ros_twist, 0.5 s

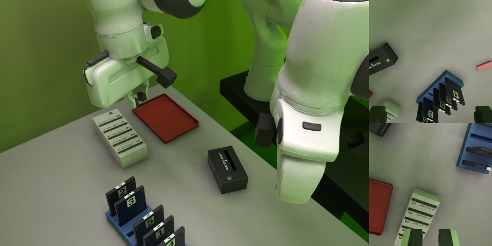R 646 -126 239, -6 18 -98, 90 43 2, 14. L 530 179 276, 1 -6 -100, 65 76 -5, 80. Camera 839 413 684, -36 -64 -67, -87 49 0

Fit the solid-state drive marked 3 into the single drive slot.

right_twist: {linear: {x: 0.048, y: 0.077, z: -0.060}, angular: {x: 0.19, y: 0.05, z: -1.15}}
right_gripper: {position: 0.014}
left_twist: {linear: {x: 0.000, y: 0.000, z: 0.000}, angular: {x: 0.00, y: 0.00, z: 0.00}}
left_gripper: {position: 0.080}
